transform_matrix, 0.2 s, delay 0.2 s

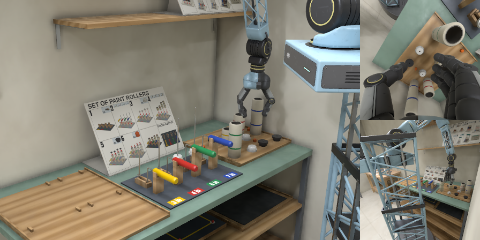R 177 -542 196, 0 -1 -100, 99 -12 0, 63, tips 0 -44 176, 30 42 178, 0 42 178, -30 41 178. Base. Camera 508 1262 750, -1 -95 -32, -100 0 1
matrix: 0.123 0.992 0.000 0.177 0.992 -0.123 -0.006 -0.542 -0.006 0.000 -1.000 0.196; gripper: 0.063; thumb: 0.000 -0.044 0.176; index: 0.030 0.042 0.178; middle: 0.000 0.042 0.178; ring: -0.030 0.041 0.178
base: 0.000 0.000 0.000

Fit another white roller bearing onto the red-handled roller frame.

matrix: 0.121 0.993 -0.001 0.177 0.993 -0.121 -0.006 -0.542 -0.006 0.000 -1.000 0.183; gripper: 0.056; thumb: 0.000 -0.040 0.176; index: 0.030 0.037 0.178; middle: 0.000 0.038 0.178; ring: -0.030 0.038 0.179
